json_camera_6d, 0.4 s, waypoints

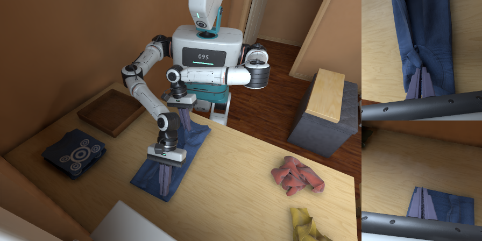R -60 255 671, -8 97 22, -93 -15 34, 3. L 31 35 863, 20 86 48, -84 -10 54, 4. Base. Camera 690, 0 -70 -71
{"right": {"position": [-0.060, 0.255, 0.671], "rotation": [-0.369, 0.178, -0.912, -0.926, -0.153, 0.345], "gripper": 0.003}, "left": {"position": [0.031, 0.035, 0.863], "rotation": [-0.508, 0.508, -0.696, -0.837, -0.100, 0.538], "gripper": 0.004}, "base": [0.000, 0.000, 0.000]}

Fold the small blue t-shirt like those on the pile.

{"right": {"position": [-0.060, 0.259, 0.675], "rotation": [-0.376, 0.186, -0.908, -0.924, -0.146, 0.353], "gripper": 0.001}, "left": {"position": [0.028, 0.045, 0.877], "rotation": [-0.493, 0.509, -0.705, -0.840, -0.069, 0.538], "gripper": 0.000}, "base": [0.000, 0.000, 0.000]}
